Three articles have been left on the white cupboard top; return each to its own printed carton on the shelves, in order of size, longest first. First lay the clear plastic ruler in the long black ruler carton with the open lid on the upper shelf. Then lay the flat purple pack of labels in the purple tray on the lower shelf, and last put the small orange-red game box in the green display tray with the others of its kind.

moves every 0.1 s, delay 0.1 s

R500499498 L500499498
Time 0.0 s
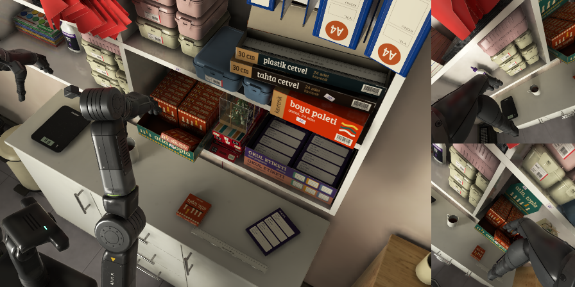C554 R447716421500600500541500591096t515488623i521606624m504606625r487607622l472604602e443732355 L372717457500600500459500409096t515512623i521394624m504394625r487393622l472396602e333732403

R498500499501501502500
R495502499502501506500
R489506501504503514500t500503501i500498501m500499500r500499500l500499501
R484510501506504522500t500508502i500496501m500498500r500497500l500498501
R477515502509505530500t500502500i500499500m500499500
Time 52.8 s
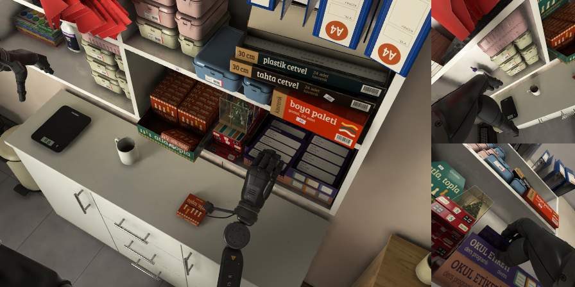C554 R535740410550519584502402520024t515528625i521567626m504566626r488566622l472566609e496789295 L372716457500600500459500409096t515512623i521394624m504394625r487393622l472396602e293697408

Ri500499500
R497498497
R495498493
R491497487
R488497482
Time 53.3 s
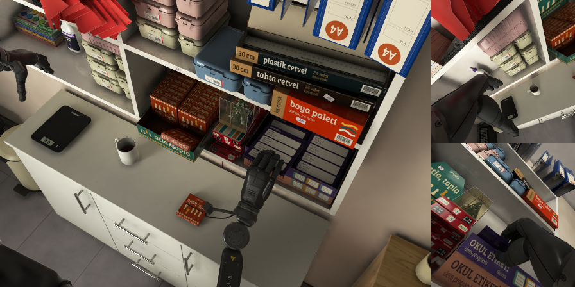C554 R534740408550519584502402520024t515527625i520566626m504566626r488567622l472569609e495789293 L372716457500600500459500409096t515512623i521394624m504394625r487393622l472396602e293697408

R486497479498500502500
R486499479496500505500
R488501484494501508500
R490504490493501510500
R495505500493501509500
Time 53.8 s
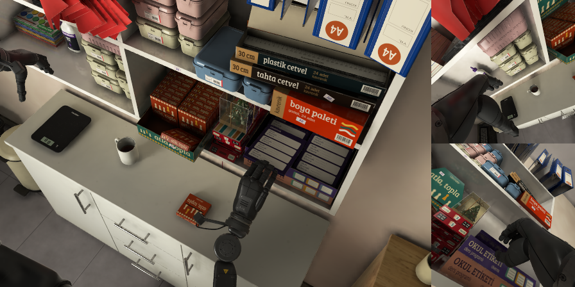C554 R528740399549527583509404526024t515527625i520566626m504566626r488567622l472569609e497780280 L372716457500600500459500409096t515512623i521394624m504394625r487393622l472396602e293697408

R500506507494501508500
R506504513496501505500
R509503517498501503500
R510502519
R510502519
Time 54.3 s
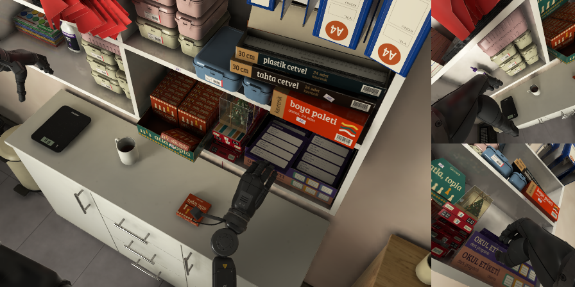C554 R530743404547537580519407532024t515527625i520566626m504566626r488567622l472569609e500774284 L372716457500600500459500409096t515512623i521394624m504394625r487393622l472396602e293697408

R509501517
R506500513
R502497506
R497494498e502492497
R493490490
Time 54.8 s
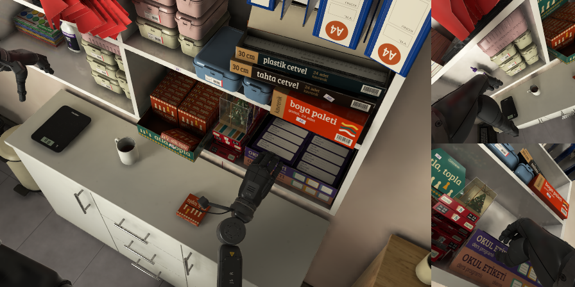C554 R534744410547538580519407532024t515527625i520566626m504566626r488567622l472569609e501775290 L372716457500600500459500409096t515512623i521394624m504394625r487393622l472396602e293697408

R490489484
R489490483
R491491486
R494494492
hold
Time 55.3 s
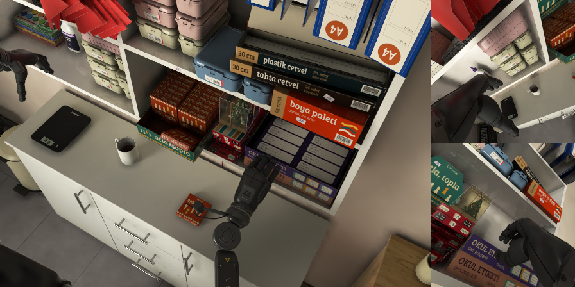C554 R530740404547537580519407532024t515527625i520566626m504566626r488567622l472569609e501769283 L372716457500600500459500409096t515512623i521394624m504394625r487393622l472396602e293697408

hold
hold
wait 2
R498499500
hold
hold
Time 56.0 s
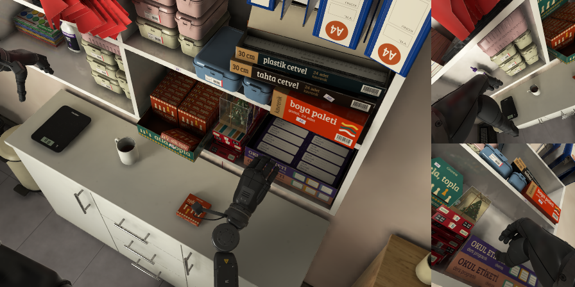C554 R530740404547537580519407532024t515527625i520566626m504566626r488567622l472569609e501769283 L372716457500600500459500409096t515512623i521394624m504394625r487393622l472396602e293697408

R495503499499500500500t500499500i501501500m500501500r500501500l500501500
R491508497499501501500i501502500m500502500
R483518493498502502500t500497500i500503500m500503500r500503500l500503500
R477528490498502503500t500499500i500501500m500501500r500501500l500501500
R470537489497503504500t500494500i500505500m500505500r500505500l500505500e489521489
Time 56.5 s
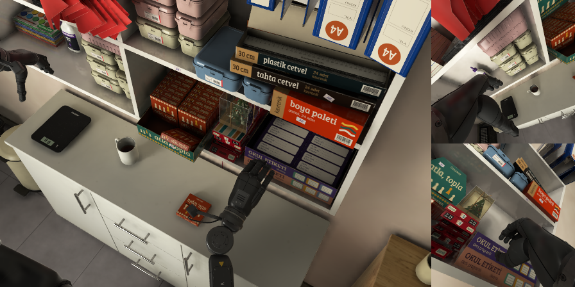C554 R524746401548540578522408534028t515525625i521568626m504569626r488569622l472571609e500772280 L372716457500600500459500409096t515512623i521394624m504394625r487393622l472396602e293697408

R467544489496503506500t500499500i500501500m500501500r500501500l500501500e488523490
R465547492494503507500t500494500i500506500m500506500r500506500l500506500
R467549496493503507500t500499500i500501500m500501500r500501500l500501500
R470550503491503508500t500494500i500506500m500506500r500506500l500506500
R474551509489502509500t501499500i500501500m500501500r500500499l500501500
